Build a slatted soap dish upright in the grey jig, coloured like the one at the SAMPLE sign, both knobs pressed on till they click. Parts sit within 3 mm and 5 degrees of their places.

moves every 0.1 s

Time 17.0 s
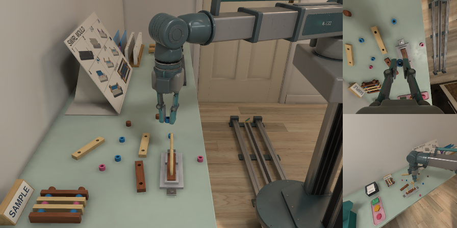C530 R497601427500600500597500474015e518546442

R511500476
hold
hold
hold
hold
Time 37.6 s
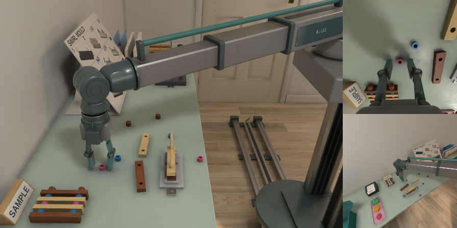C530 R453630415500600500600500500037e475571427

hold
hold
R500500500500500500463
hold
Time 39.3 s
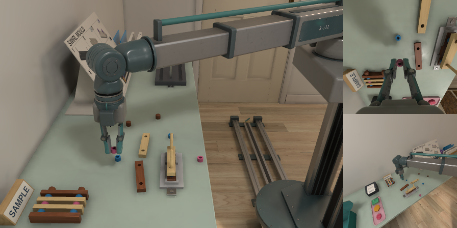C530 R465612412499600500600501500016e484558426

R553458488
R557467487
R563480486
R564490485
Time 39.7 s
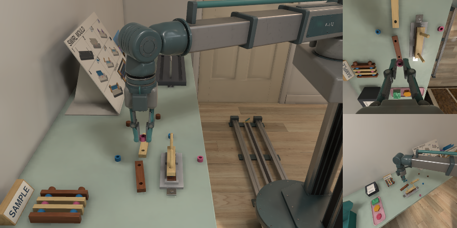C530 R485602408499600500600501500016e503547423

R556497487
R544500490
R526500494
hold
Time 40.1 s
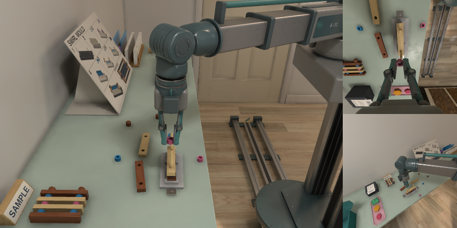C530 R499601405499600500600501500016e518546421

R503500499
hold
hold
R501507500
R501514500
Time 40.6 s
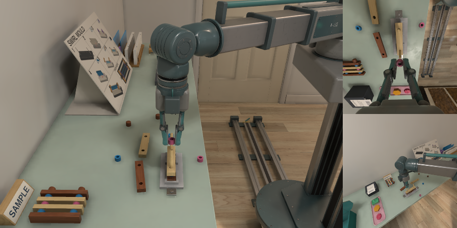C530 R499602405500600500600500500016e519546420

R501517499
R500515500
R500514500
R500517500
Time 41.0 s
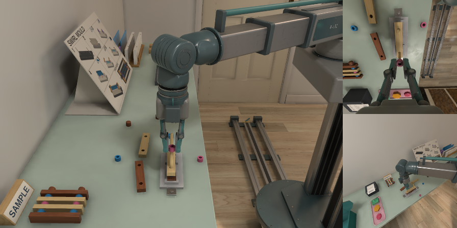C530 R499607405500600500600500500016e519551420

R500526500
R500534500
R500532500
R500524500
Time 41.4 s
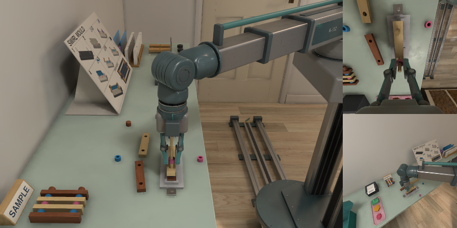C530 R499617405500600500600500500016e519560420

R500514500
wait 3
R500501500500500500521
hold
hold
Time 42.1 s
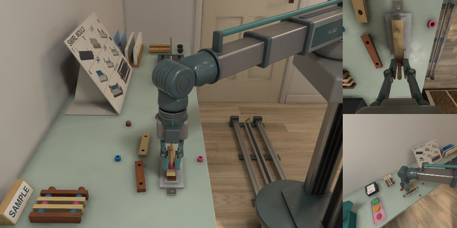C530 R499620405499600500600501500016e519563420

hold
hold
hold
hold
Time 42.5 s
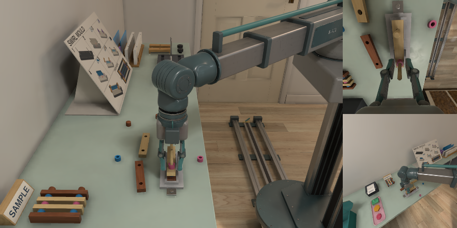C530 R499621405499600500600501500034e519563420

hold
hold
hold
R500493500
R500482500
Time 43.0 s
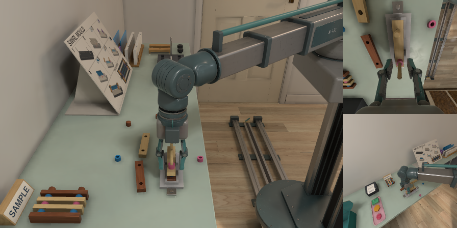C530 R499619405500600500600500500037e519562420

R501466501
R503452503
R511455511
R524473523
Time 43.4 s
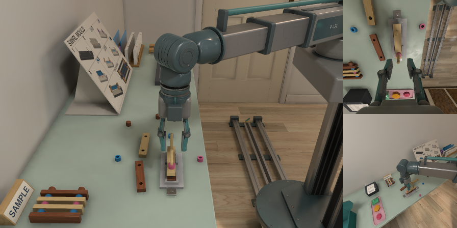C530 R501605407499600500600501500037e520551422

R533499533
R535522535
R532538533
R529546529
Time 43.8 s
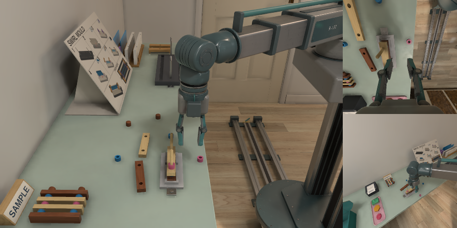C530 R513613418499600500600501500037e531554433

R525544526
R520536520
R513524513
R507513507
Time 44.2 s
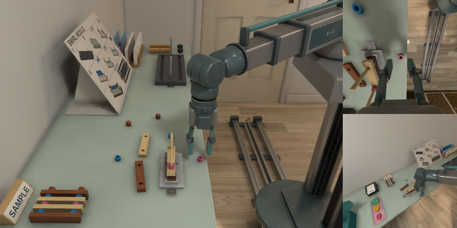C530 R519624425499600500600501500037e539565440

hold
hold
hold
R501507500
R501514499
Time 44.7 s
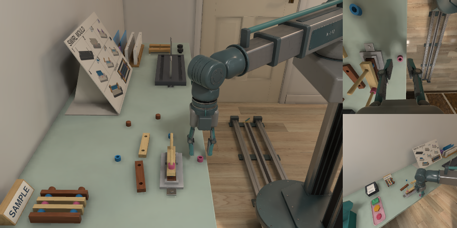C530 R519625425499600500600501500037e539567441

R501517499
R500516499
R500510500
hold
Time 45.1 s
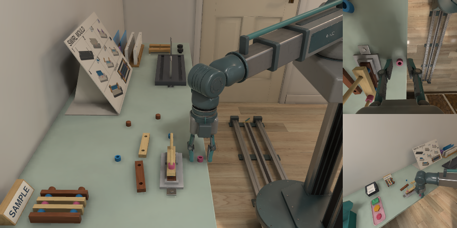C530 R520631425500600500600500500037e540571441

hold
R500500500500500500463
hold
hold
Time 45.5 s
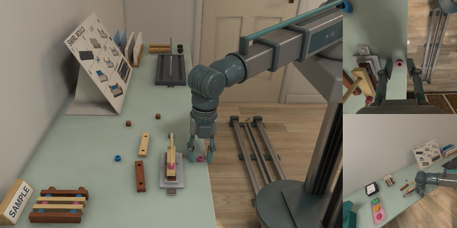C530 R520631425500600500600501500034e540572441

hold
hold
hold
R499498500
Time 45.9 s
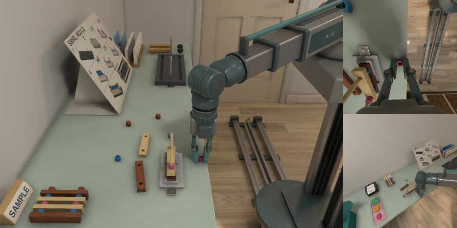C530 R520631425500600500600500500016e540572441

R497485500
R494469499
R486453498
R476444497
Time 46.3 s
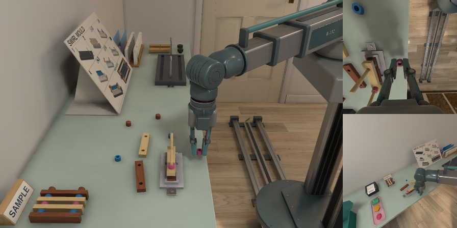C530 R518622425499600500600501500015e538564440

R466442497
R460446496
R460460496
R463475496
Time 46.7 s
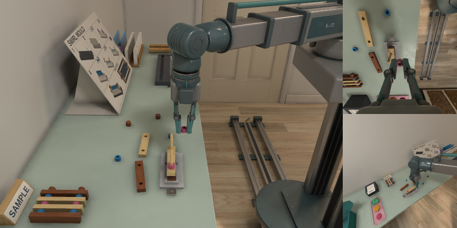C530 R505604423500600500600500500015e526549438

R475489498
hold
hold
hold
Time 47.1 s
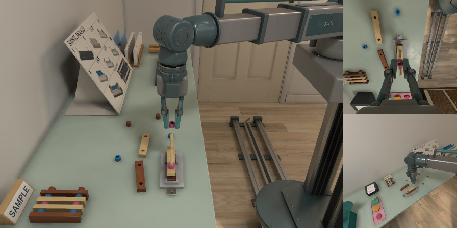C530 R499601423500600500600500500015e520546437

hold
R500505499
R500509499
R500512499
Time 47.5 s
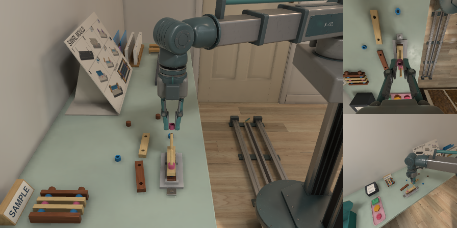C530 R499603423499600500600501500015e520547437

R500512499
R500511499
R500510499
R500511500
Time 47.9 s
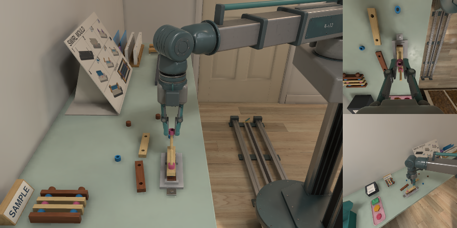C530 R499607422500600500600500500015e520551437

R500514500
R500524500
R500533500
R500533500
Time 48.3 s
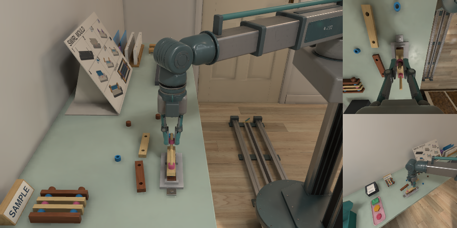C530 R499615422500600500600500500015e520557437

R500526500
R500515500
hold
hold
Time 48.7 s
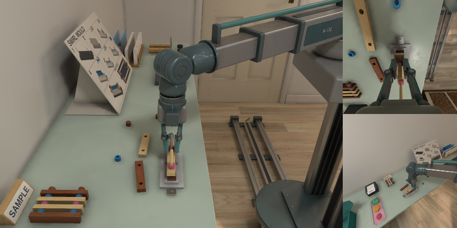C530 R499620422499600500600501500015e520563437

hold
R500501500500500500522
hold
hold
hold
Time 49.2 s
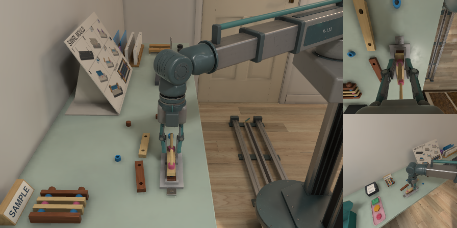C530 R499621422499600500600501500032e520563437

hold
hold
R500492500
R500478500
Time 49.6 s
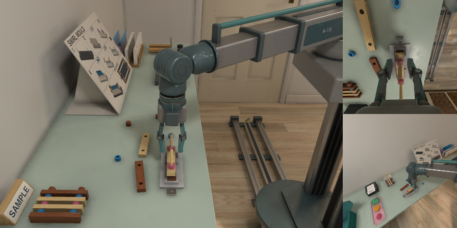C530 R499619422500600500600500500038e520562437

R496463504
R488454512500501500500
R478466522500502499505
R468493531
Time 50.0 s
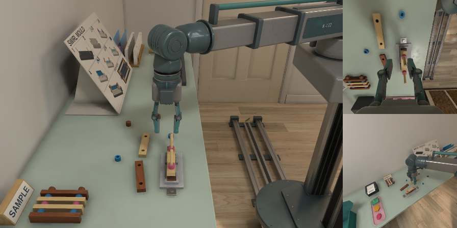C530 R495607427500600500600500499039e517551440

R463522536500502500500
R463542535
R468547531
R475541524501501500500
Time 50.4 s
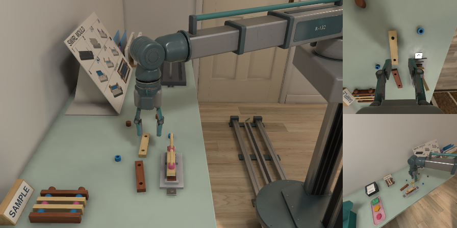C530 R482620438500600499600500497043e506560449

R483529517
R491516509
hold
hold
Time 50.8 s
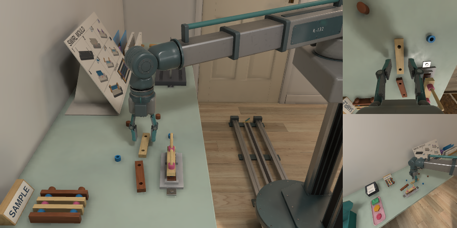C530 R479625441500600500600500497043e501567452

hold
R500506500
R500512500
R500516500
R500516500
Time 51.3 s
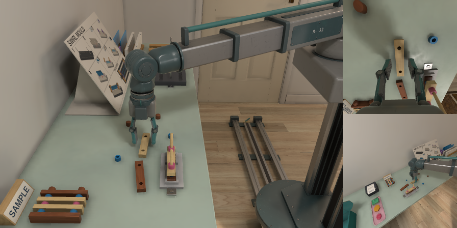C530 R479628442500600500600500497043e501569452

R500511500
hold
hold
R500500500500500500460
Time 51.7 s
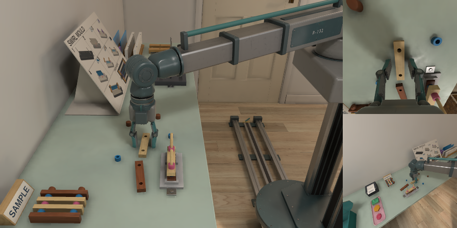C530 R479631442500600500600500497043e501572452

R500500500500500500460
R500500500500500500460
R500500500500500500461
hold
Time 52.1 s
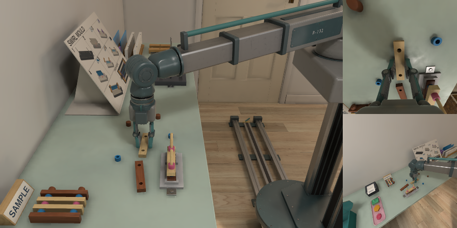C530 R479631442500600500600500497022e501572452

hold
R500497500
R501485498
R504470495
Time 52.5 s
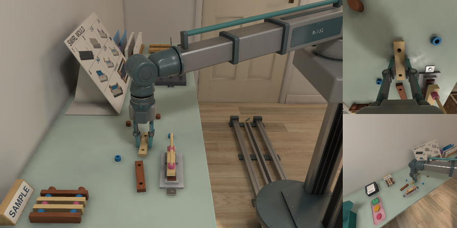C530 R479630441500600500600500497021e501571452

R510456486500499500500
R517448478
R523447468500498500500
R527452462
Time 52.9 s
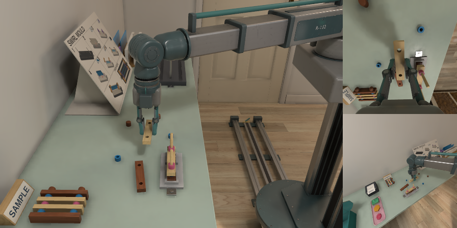C530 R484613435500600500600500498021e506556447

R532466454500498500500
R535479451
R532491455
R526496464499499500500
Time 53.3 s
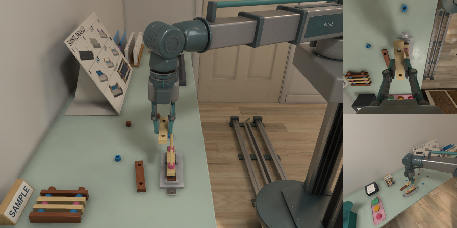C530 R495604419499600501600501500021e516548433

R516499478
hold
hold
hold
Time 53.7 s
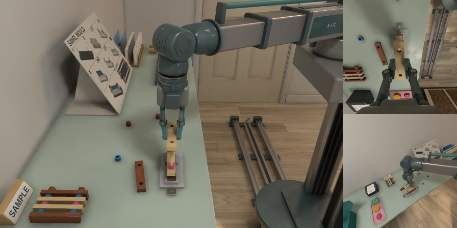C530 R499604414499600500600501500021e520548429

hold
R500505500
R500510500
R500513500
R499514500
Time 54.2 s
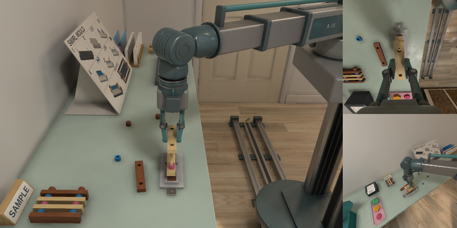C530 R499606414500600500600500500021e520550429

R499520500
R499528500
R500529500
R500523500
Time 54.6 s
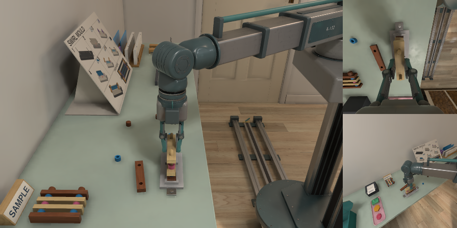C530 R499615414500600500600500500021e519558429

R501514500
hold
hold
hold
R500502500500500499516
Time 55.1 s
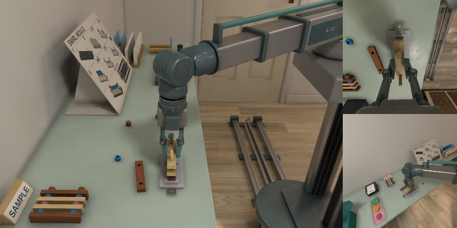C530 R499618414499600500600501500021e520560429

hold
hold
hold
R500499500
